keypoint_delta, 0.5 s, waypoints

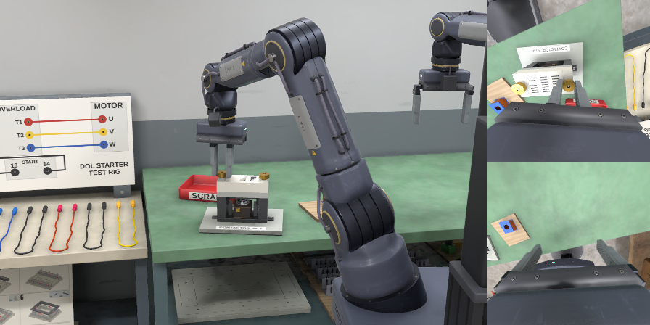R 487 339 1524, 0 100 0, 100 0 3, 110. L -50 447 1427, 0 100 0, -97 0 24, 23. Base. Camera 577, 0 29 96, 100 0 0

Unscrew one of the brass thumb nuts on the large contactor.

R500500500500501500500501500 L500501501485499493517499505 B500500500
